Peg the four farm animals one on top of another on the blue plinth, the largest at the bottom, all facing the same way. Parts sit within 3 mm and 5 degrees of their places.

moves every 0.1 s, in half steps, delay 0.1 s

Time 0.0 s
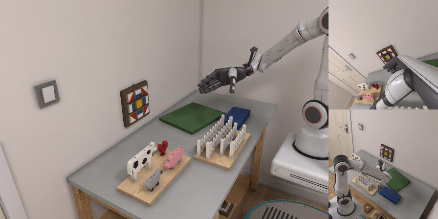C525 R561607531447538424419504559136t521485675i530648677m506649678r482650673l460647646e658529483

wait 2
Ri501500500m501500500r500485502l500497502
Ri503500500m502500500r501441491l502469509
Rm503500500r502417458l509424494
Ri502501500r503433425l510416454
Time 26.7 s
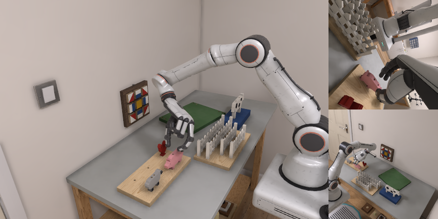C525 R508648472469584454584501445040t521536677i534597678m509597678r486557593l469556585e579550466

hold
hold
R501504497
R500512494499500498500t500504500i500496500m500497500
R500522492t500504499i500497499m500499499
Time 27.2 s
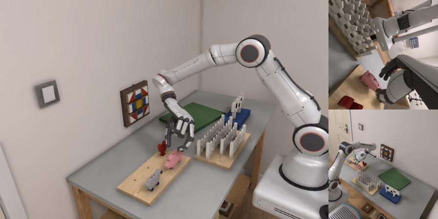C525 R508649472470584454584500445040t521536677i534597678m509597678r486557593l469556585e578551466

R500532494t501512497i499494498m499495498r500501497l501500498
R501540496500498500500t500504500i500495500m500496500r500500501l501500500
R501540496i500498501m500497501r500500501
R501532497t499499502i500498501m500498502
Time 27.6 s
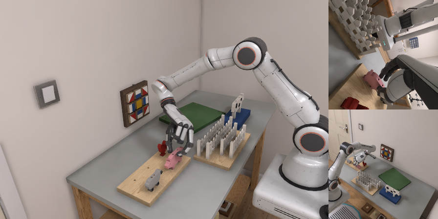C525 R508658470471584454584499446027t521543676i533590678m509592677r486557593l470556584e575554467

R504524499t500502500i500497500m500496500
R504514499t501509498i500494499m500495499r500500499l500500499
R502506499t502520494i499489497m500490496r500500496l500500496
Rt500501500i500499500m500499500r499500500l500499500
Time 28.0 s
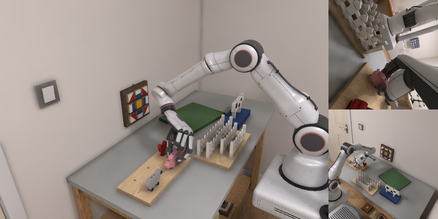C525 R508662470471584454584499446014t522550675i533585677m509586677r486557592l470556583e574555468

Rt499495502i500503501l500500502
Rt499500500i500499500m500499500r500500502l500500502
Rt502519494i499490497m499491497r500501498l501501498
Rt504534487i497482494m499484493r500500496l501501496
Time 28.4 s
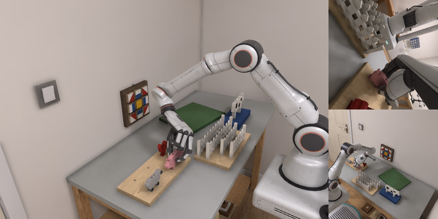C525 R508662470471584454584500446014t521550675i534585678m509585677r486557593l470556584e574555468

Rt504536485i497481493m499483492r500500496
Rm499483492r500500496l501501496
R503496501r500501496
R503490501r500501496l500501497
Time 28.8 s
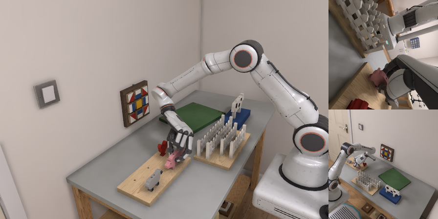C525 R508662470471584454584500446011t521551675i534584677m509584677r486557588l470557579e574555468

R502478499r500501496l500501497
R502468499
R503460501i496481493r500501496l500501497
R503458501
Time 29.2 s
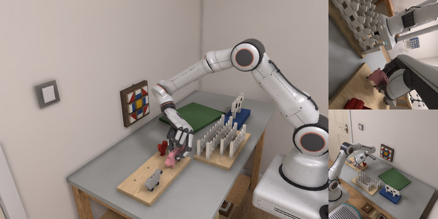C525 R508657470471584454584500446011t521551675i534584677m509585677r486558583l469558576e576553467

R502468499r499501497l500501497
R502478499
R502488499r499502499
hold
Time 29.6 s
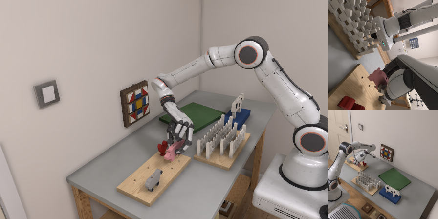C525 R508651470471584454584500446011t521551675i533584678m509584677r486559580l469560572e577551466

hold
hold
hold
R504494501499498504500
R508488504499496509500
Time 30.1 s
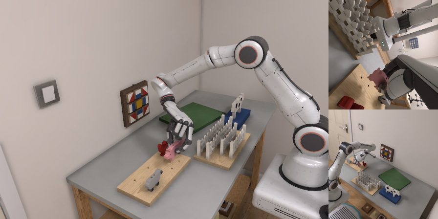C525 R508651470471584454584500446011t521551675i533584678m509584677r485560580l469560572e578551466

R511478509498494515500
R515472514498490521500
R521466521498486528500
R527464525499484532500
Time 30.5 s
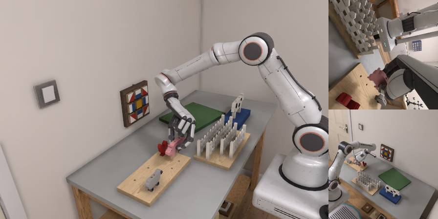C525 R510645473461577450587514453011t521551675i533584678m509584677r485560580l469560572e584546465

R530462528499482532500
R530466530499482532500
R534468535501482531500
R537470537503482530500
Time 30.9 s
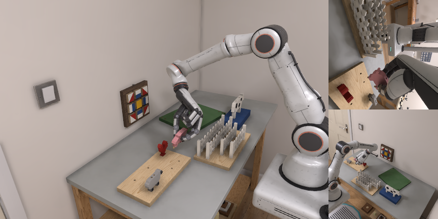C525 R516638479451567444587533463011t521551675i533584678m509584677r485560580l469560572e594540463

R538472541504482532500
R540472542506482532500
R543474545505482530500
R541476546507482529500
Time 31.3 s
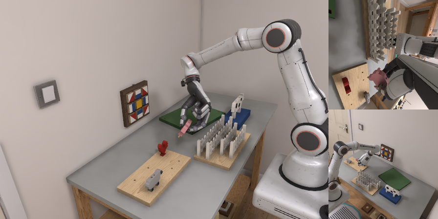C525 R523631488444555438580555476011t521551675i533584678m509584677r485560580l469560572e602537462

R542480548509482529500
R545478549510482531500
R547480550511480530500
R548482552511480530500
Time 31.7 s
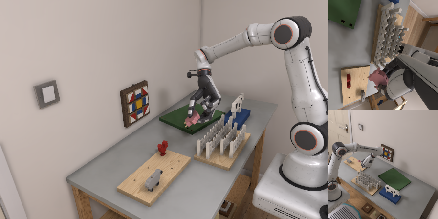C525 R533626499441545433567573490011t521551675i533584678m509584677r485560580l469560572e609535462

R546484555513482527500
R546484555515482527500
R548484552515480527500t503534485r500501499
R548486552517480526500
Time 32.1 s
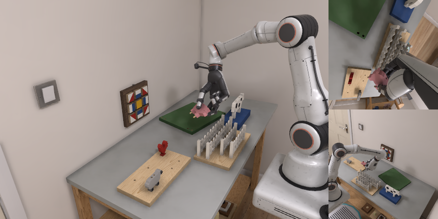C525 R543622510442539428550587507011t521551675i533584678m509584677r485560580l469560572e613535464

R546486555518480526500
R546486555518482526500
R546488553518482526500
R546490553520482525500
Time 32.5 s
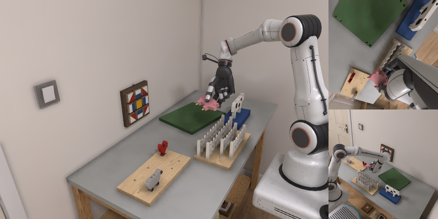C525 R555619524447537424526593527011t521552675i533584678m509585677r486561579l469560572e617535467

R545490551522480523500
R545490551524480522500
R545490549523482520500
R545492549523482520500
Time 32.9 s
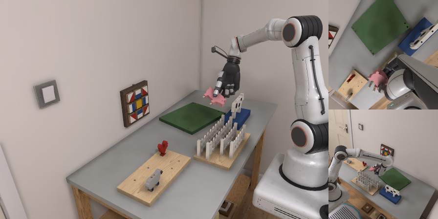C525 R565618536452541422505590544011t521552675i533584678m509585677r486561579l469560572e620536470

R542492548525482519500
R541492544526482517500
R538492543528482516500
R538494543528482516500
